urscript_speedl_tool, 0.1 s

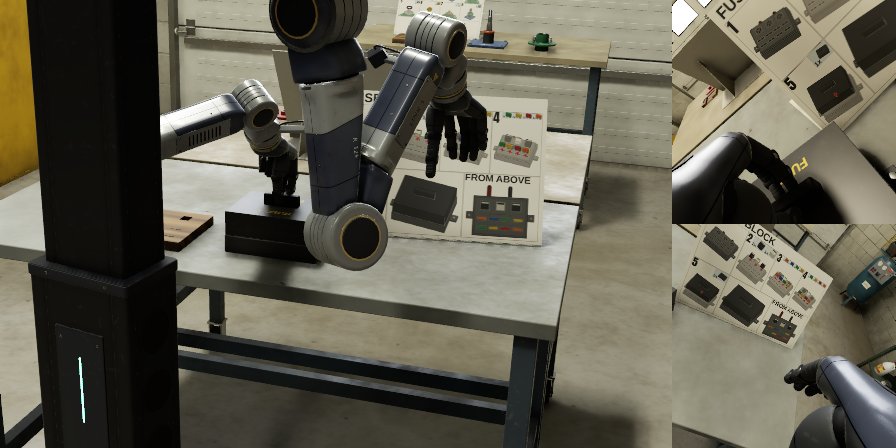R 182 417 1462, 0 100 0, 45 0 89, 96, tips 15 -12 123, 21 106 124, 4 106 125, -13 107 122, -28 104 102. L -86 576 1754, -1 100 6, -29 6 -96, 13, tips 15 -32 124, 23 -60 125, 5 -60 125, -10 -43 56, -22 -42 51. Base. Camera 680, 1 34 94, 100 -3 0

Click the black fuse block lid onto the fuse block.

speedl(in_tool([0.000, 0.000, 0.000, 0.00, 0.00, 0.00]), a=5) # right
rq_move(0) # right
set_thumb([0.000, 0.000, 0.000]) # right
set_index([0.000, 0.000, 0.000]) # right
set_middle([0.000, 0.000, 0.000]) # right
set_ring([0.000, 0.000, 0.000]) # right
set_little([0.000, 0.000, 0.000]) # right
speedl(in_tool([-0.001, -0.001, -0.035, 0.00, 0.00, 0.00]), a=5) # left
rq_move(182) # left
set_thumb([0.001, 0.041, 0.004]) # left
set_index([-0.001, -0.028, 0.003]) # left
set_middle([0.005, -0.028, 0.003]) # left
set_ring([0.000, 0.016, 0.017]) # left
set_little([0.001, 0.015, 0.029]) # left
set_base([0.000, 0.000, 0.00])
